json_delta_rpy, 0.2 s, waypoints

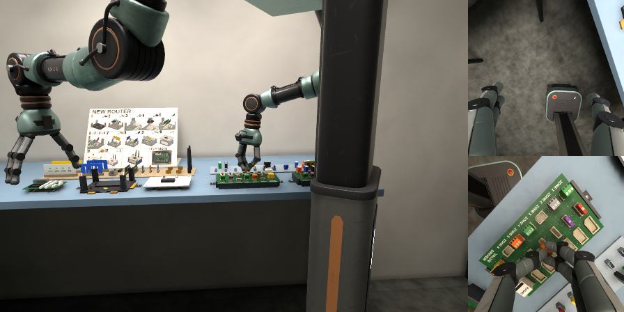R 282 -327 62, 10 7 -99, 98 -15 9, 0, tips 0 -7 145, 12 6 147, -12 2 145. L 545 238 155, 0 0 -100, 0 -100 0, 126, tips 0 75 145, 12 -74 147, -12 -74 147. Base. Camera -186 606 334, 48 -85 -21, -87 -49 -1

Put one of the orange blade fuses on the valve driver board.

{"right": {"position": {"x": 0.1, "y": 0.3, "z": -3.9}, "rotation": {"roll": 0.1, "pitch": 0.0, "yaw": 0.0}, "thumb": {"thumb_x": 0.0, "thumb_y": 8.9, "thumb_z": -4.0}, "index": {"index_x": 0.0, "index_y": -10.1, "index_z": -4.2}, "middle": {"middle_x": 0.0, "middle_y": -3.6, "middle_z": -1.6}}, "left": {"position": {"x": 0.2, "y": 0.1, "z": -0.2}, "rotation": {"roll": 0.0, "pitch": 0.1, "yaw": 0.0}}, "base": {"forward": 0.0, "left": 0.1, "turn_left": 0.0}}
